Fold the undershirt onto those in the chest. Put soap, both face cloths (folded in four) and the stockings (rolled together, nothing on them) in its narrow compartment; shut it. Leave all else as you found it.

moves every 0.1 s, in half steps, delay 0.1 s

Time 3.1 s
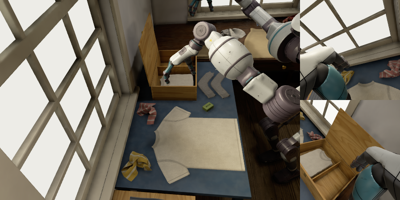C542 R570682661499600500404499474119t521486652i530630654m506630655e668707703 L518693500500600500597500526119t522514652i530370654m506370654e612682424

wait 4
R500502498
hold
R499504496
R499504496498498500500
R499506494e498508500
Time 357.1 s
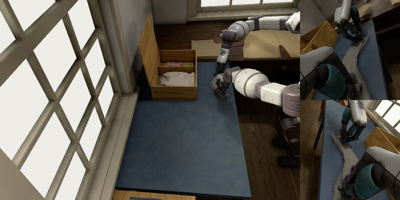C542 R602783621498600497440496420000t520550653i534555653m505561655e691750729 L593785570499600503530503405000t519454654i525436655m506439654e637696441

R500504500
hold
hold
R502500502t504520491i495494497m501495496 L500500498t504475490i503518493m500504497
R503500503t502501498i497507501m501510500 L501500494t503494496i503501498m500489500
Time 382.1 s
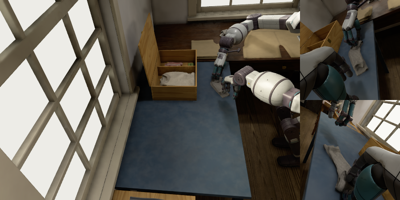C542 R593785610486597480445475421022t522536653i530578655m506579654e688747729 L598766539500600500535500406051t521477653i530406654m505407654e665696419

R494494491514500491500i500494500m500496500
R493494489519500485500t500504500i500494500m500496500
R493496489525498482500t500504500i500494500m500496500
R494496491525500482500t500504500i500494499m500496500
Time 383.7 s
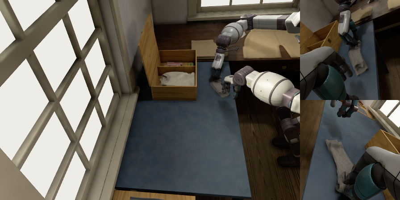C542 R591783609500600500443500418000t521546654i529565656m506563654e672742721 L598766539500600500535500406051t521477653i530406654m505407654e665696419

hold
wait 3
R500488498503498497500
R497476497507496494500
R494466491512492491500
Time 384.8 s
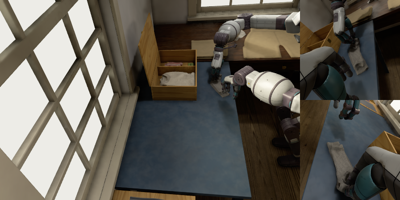C542 R591777607507599512449514415000t519546654i526565655m506563654e663737715 L598766539500600500535500406051t521477653i530406654m505407654e665696419

R491490477526484486500
R490494475526484488500
R493498477526484490500
R494502475526484490500
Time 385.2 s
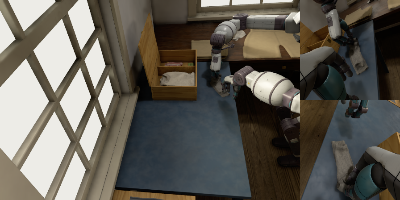C542 R589775604514594530460533415000t519546654i525565655m506563654e650732704 L598766539500600500535500406051t521477653i530406654m505407654e665696419

R495506477525484490500e450472439
R494510475525486490500
R495512477525486492500
R497514478523486493500
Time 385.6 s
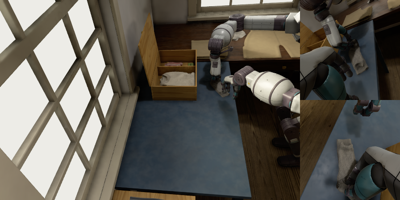C542 R588775600517587547472550418000t519546654i525565655m506563654e640727692 L598766539500600500535500406051t521477653i530406654m505407654e665696419

R498514482520488496500
R497512486516492497500
R498510490512494497500
hold
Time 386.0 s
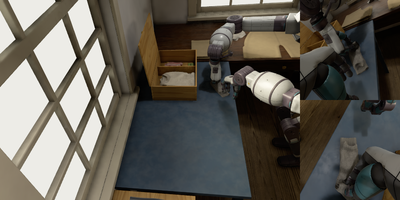C542 R587778596516578560480562424000t519546654i525565655m506563654e634725682 L598766539500600500535500406051t521477653i530406654m505407654e665696419

hold
hold
hold
hold
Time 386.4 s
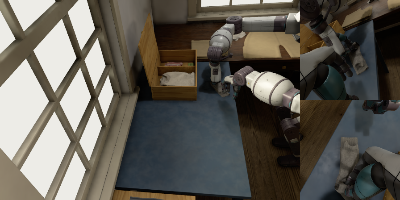C542 R587778596516577562482564426000t519546654i525565655m506563654e633725681 L598766539500600500535500406051t521477653i530406654m505407654e665696419

hold
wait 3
R500496502488500503500
R499492506477500505500t504516494i504491496m500504499
R500490508471500506500t502489500i504515501m500521502
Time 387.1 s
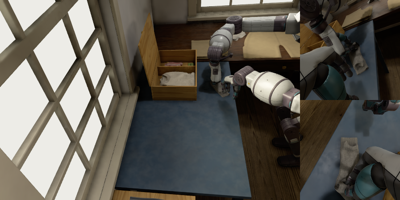C542 R587778596515578561481562424000t519546654i525565655m506563654e633725682 L598766539500600500535500406051t521477653i530406654m505407654e665696419

R502494508471500506500t502473500i503532500m500536502
R501496506471500508500t501468500i501530500m500528501
R501498506471500506500i500518499m500515499
R501496506471502506500i500510499m500507499e539522549
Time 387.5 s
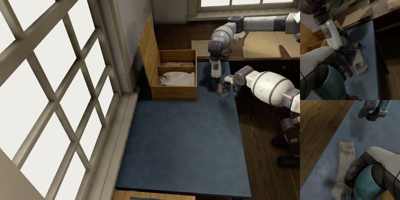C542 R587777597510589544479545413046t522526654i529591656m506593656e640730692 L598766539500600500535500406051t521477653i530406654m505407654e665696419

R502496508471502506500t500497499i500505499
R502496508473500506500m500504500
R501500506477500505500
R500498502482500504500
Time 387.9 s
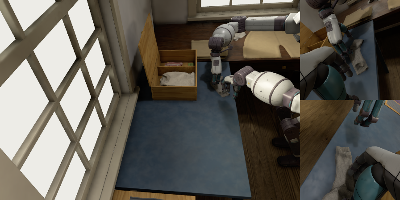C542 R587777597506597525477526406063t522516653i530600655m506600655e648735701 L598766539500600500535500406051t521477653i530406654m505407654e665696419

R500498502488500503500
R500498502490500502500t500500501
R500500502492500502500
R500498502494500501500
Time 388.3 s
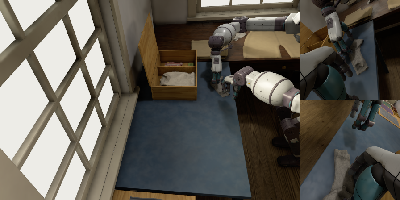C542 R587776597503599515476515404064t522515653i530600654m506600655e653738705 L598766539500600500535500406051t521477653i530406654m505407654e665696419

R500498502494500501500
R500498502494500501500
R500500502494500501500
R500498502494500501500
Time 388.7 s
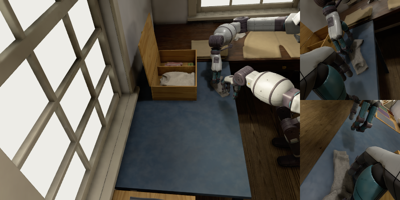C542 R587776597503599511476512404064t522515654i530600654m506600655e654739706 L598766539500600500535500406051t521477653i530406654m505407654e665696419

hold
R500498502496500501500
R500498500496500501500
hold
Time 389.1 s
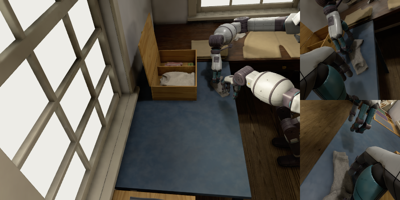C542 R587776597502600508476508403064t522516654i530600654m506600655e655740707 L598766539500600500535500406051t521477653i530406654m505407654e665696419

hold
hold
R500500502500504500500t500496500i500504500m500504500
R501500506500508500500t500493500i500507500m500507500
R500500510500512500500t500490500i500510500m500510500
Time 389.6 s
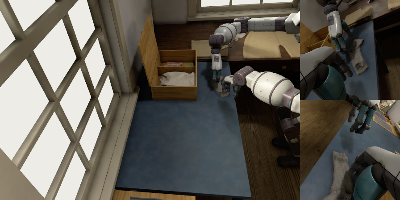C542 R587775598502600507475507404067t522514654i530602654m506602655e657741708 L598766539500600500535500406051t521477653i530406654m505407654e665696419

R501500512498514500500t500489500i500511500m500511500
R503500514498518500500
R503502516498520500500i500504500e519494520
R504502518498520500500
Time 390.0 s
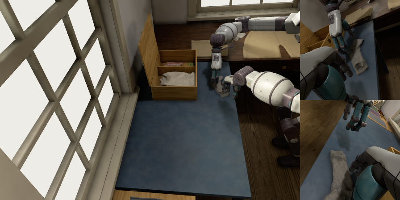C542 R588775600502600506464506407090t521503654i530614654m506614655e660740712 L598766539500600500535500406051t521477653i530406654m505407654e665696419

R504502520496520501500
R505504523495520503500
R508508527493516504500
R510518526489510507500
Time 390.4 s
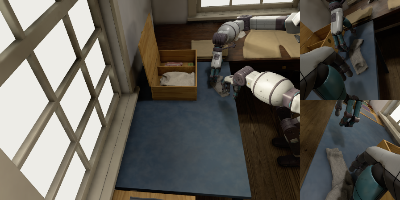C542 R588776603502600503453504412092t521502654i530614655m506614655e664740715 L598766539500600500535500406051t521477653i530406654m505407654e665696419

R509528523487506507500
R507534515489502507500
R504532507493500504500
R502526502
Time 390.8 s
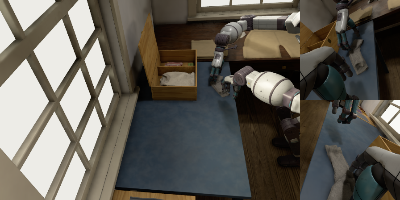C542 R590781608497600495449494414092t521502654i530614655m506614655e674745721 L598766539500600500535500406051t521477653i530406654m505407654e665696419

R502520500498500500500
R500510500
hold
hold
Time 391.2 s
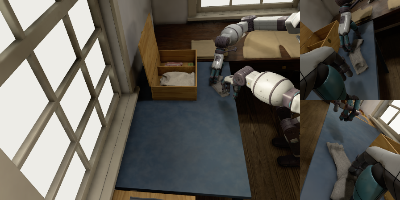C542 R590785608497600494449493414092t521502654i530614655m506614655e675746721 L598766539500600500535500406051t521477653i530406654m505407654e665696419

hold
R500500502i500498500m500498500
R503502503502500500500t500504500i500494500m500495500
R503502505t500507500i500491500m500492500
R503500505t500510500i500489500m500490500
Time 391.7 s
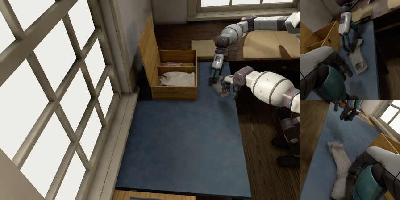C542 R591785608497600494449494414084t522505654i530609654m506610655e675746722 L598766539500600500535500406051t521477653i530406654m505407654e665696419

R503500505t500510500i500489500m500489500
R503500503498500500500t500510500i500489500m500488500
R503500503t500509500i500489500m500488500
R503500505t500509500i500495500m500495500
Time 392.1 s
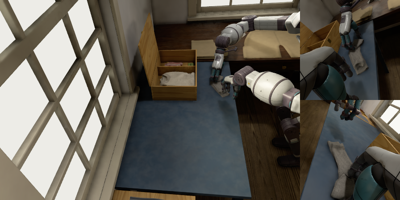C542 R591785609496600494449493414062t522515654i530597655m506598655e676746722 L598766539500600500535500406051t521477653i530406654m505407654e665696419

R503500505t500508500i500496500m500495500
R503500505498500500500t500504499i500496499m500497499
R503500505t500499500i500499500m500498500
R503502505t500501500i500499500
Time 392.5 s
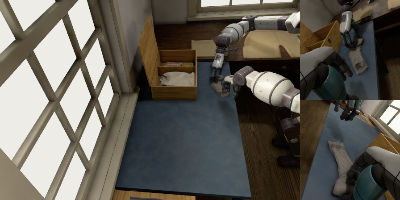C542 R592785610496600493449492414047t522523653i530591654m506591654e677746723 L598766539500600500535500406051t521477653i530406654m505407654e665696419

R503500505498500502500t500505500i500498500m500499500
R503500505t501513498i500493499m500496499
R501500506t500502500i501500500m500499500e506492507
R501500506498500500500t499498500m500501500
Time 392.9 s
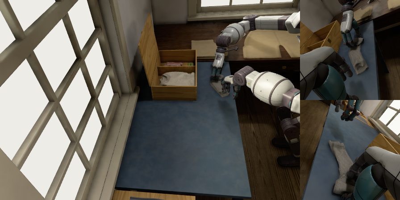C542 R592785611495600492449491415038t522530653i530587654m506589654e679746724 L598766539500600500535500406051t521477653i530406654m505407654e665696419

Ri500504501
R502500502
hold
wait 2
R500500502498500500500t500504500i500496500m500497500
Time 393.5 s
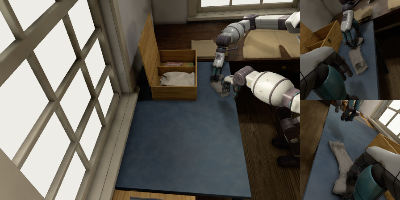C542 R593785612495600491449490415045t521525653i530591655m506591654e680745725 L598766539500600500535500406051t521477653i530406654m505407654e665696419

Rt500506500i500494500m500495500
R500500502497500503500
Rt500504500i500494500m500495500
R500500502497500503500t500504500i500494500m500495500
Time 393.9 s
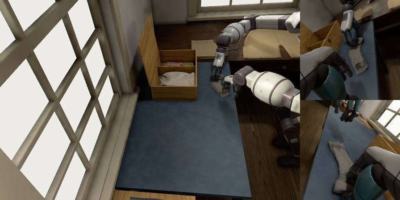C542 R593785612494599490449488415035t521530653i530586655m506587654e681745726 L598766539500600500535500406051t521477653i530406654m505407654e665696419

Ri500494500m500495500
R502500502496500501500t500504500i500494500m500495500
Rt500504500i500494500m500495500
R500500502496500501500t500504500i500494500m500495500
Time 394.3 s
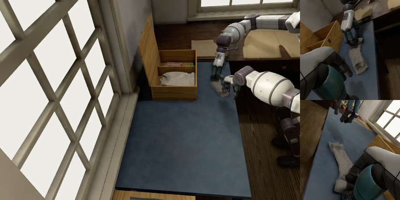C542 R593785612493599488449486415025t521534653i530579655m506581654e682746726 L598766539500600500535500406051t521477653i530406654m505407654e665696419

Rt500504500i500494500m500495500
R500500502498500502500t500505500i500494500m500495500
R500498500498500502500t500505500i500493500m500495500
Rt500505500i500493499m500495500
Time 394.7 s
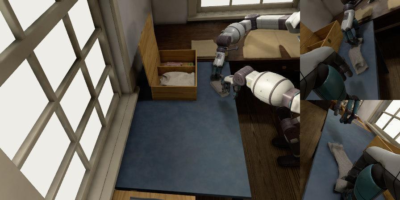C542 R593785612492599486450484415012t522539653i530571655m506574655e684746727 L598766539500600500535500406051t521477653i530406654m505407654e665696419

R500498500498500500500t500505500i500492499m500495500
Rt500506500i500492499m500495500
Rt500507499i500493499m500494499
Rt500503499i500495499m500494499
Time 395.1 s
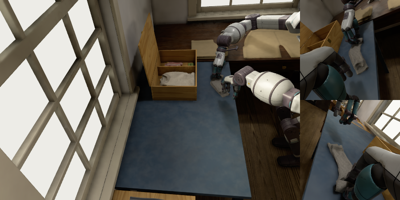C542 R593784612491599485450483415007t521541655i530567656m506569655e684746727 L598766539500600500535500406051t521477653i530406654m505407654e665696419

Ri500497499m500494500
R500500500m500494500
Rm500493499
Rt501515496i499490496m500496497
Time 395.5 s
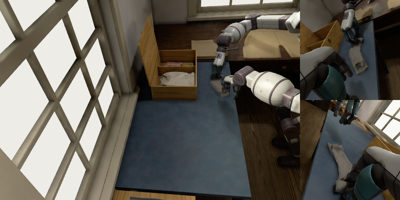C542 R593784612491599485450483415006t521539654i530566656m505565656e684746727 L598766539500600500535500406051t521477653i530406654m505407654e665696419

Rt502524493i499483494m501494496
Rt503532488i499479491m501492494
Rt503531489
Rt503531489m501491495
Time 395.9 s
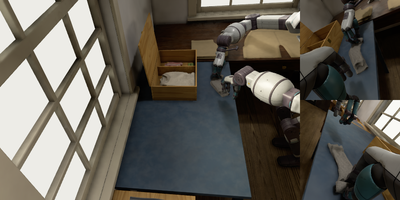C542 R593784612491599485450483415003t520540654i526565655m506564654e684746727 L598766539500600500535500406051t521477653i530406654m505407654e665696419

R500500500
hold
R500498500502500500500
R500496498505500497500
R497492497513500493500
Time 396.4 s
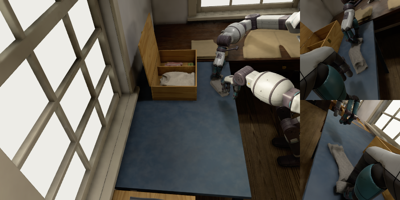C542 R593784612492599486450484415003t520541654i525565655m506565654e684746727 L598766539500600500535500406051t521477653i530406654m505407654e665696419

R497490495520500489500
R496488493526500486500
R496488491527500484500
R494488491531500481500
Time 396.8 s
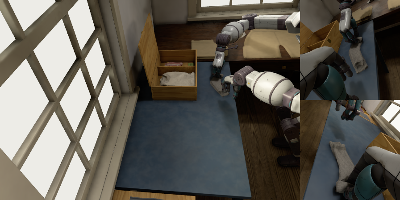C542 R593782612500600500449500414003t520540654i525565655m506564654e676743724 L598766539500600500535500406051t521477653i530406654m505407654e665696419

R494490491531500481500
R493494487531500483500
R491496486531498483500e429468446
R490498482531498483500e427466440
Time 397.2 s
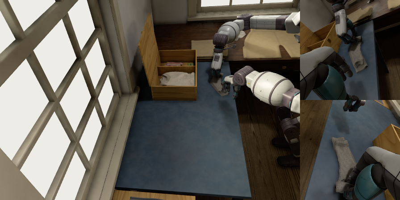C542 R592781610514596522451526417003t520540654i525564655m506564654e660737712 L598766539500600500535500406051t521477653i530406654m505407654e665696419

R489498480531500483500
R489502478531500483500
R487504478531498483500
R487506478529494483500
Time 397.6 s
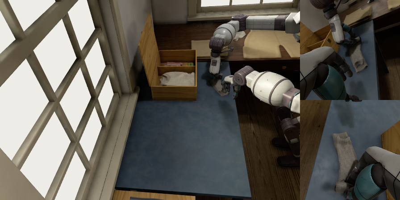C542 R590780607525587542456549425003t520540654i525564655m506564654e646732700 L598766539500600500535500406051t521477653i530406654m505407654e665696419

R489508478526492486500
R492506481520494489500
R495506485515494495500
R496504491510496498500
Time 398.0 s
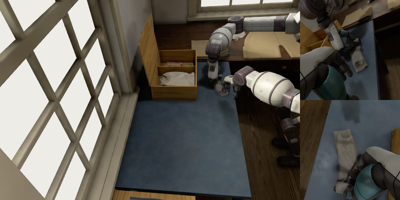C542 R589781605530578554463562431003t520540654i525564655m506563653e639730690 L598766539500600500535500406051t521477653i530406654m505407654e665696419

hold
hold
hold
R500498498489496505500
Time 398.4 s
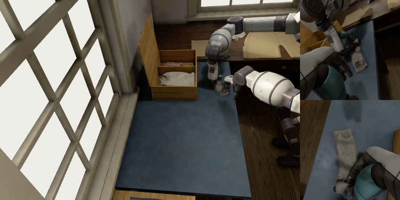C542 R588782604530577557464564432003t520540654i525564655m506563653e637729687 L598766539500600500535500406051t521477653i530406654m505407654e665696419

R499496496477494509500t503523492i504488495m500499498
R502496498474492512500t502506497i503504499m500511500
R502498498478492511500t501495499i503517500m500512500
R501500496481492508500t500492500i501518500m500515501e521508528
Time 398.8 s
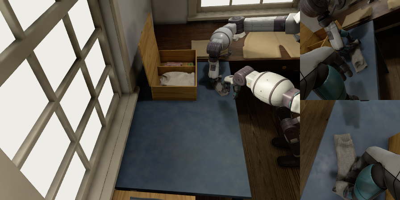C542 R588781603522585547464552423006t522541653i529568655m506570653e641732692 L598766539500600500535500406051t521477653i530406654m505407654e665696419

R499498494483492506500t500490500i501517499m500515501
R499500494487494505500t500495500i501507500m500508501
R499500496489494505500i500501500
R501500496491494504500t500501500i500498500m500499500
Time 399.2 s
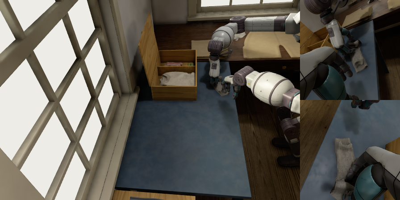C542 R587781601516591539466542416031t522533653i530585654m506584655e644733697 L598766539500600500535500406051t521477653i530406654m505407654e665696419

R500500498t500501500i500498500m500499500
Rm500499500
hold
hold
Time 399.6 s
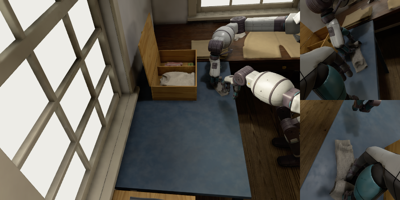C542 R587782601514592537467539414029t522533653i530583655m506583655e646735698 L598766539500600500535500406051t521477653i530406654m505407654e665696419

R502496500487496505500t500498500i500502500m500502500
R502494498475494508500t500494500i500505500m500506500
R502494500473492508500t500491500i500509500m500509500
R502496498479492507500t500489500i500511500m500511500
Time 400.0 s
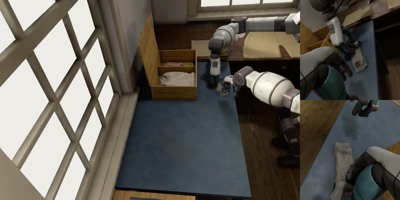C542 R587781600510596527468529410035t522530653i530586655m506586655e649737701 L598766539500600500535500406051t521477653i530406654m505407654e665696419

R501498494487492505500t500489500i500511500m500511500
R500500492490492502500t500490500i500509500m500509500
R501500494496492501500m500506500
R501502496498492500500
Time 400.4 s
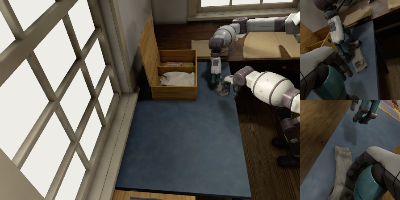C542 R587781598505598519473520406061t521517653i530599655m506599655e652740704 L598766539500600500535500406051t521477653i530406654m505407654e665696419

R503502493500492500500
R500502492500492500500
R500502492504494499500
R500504492508494498500
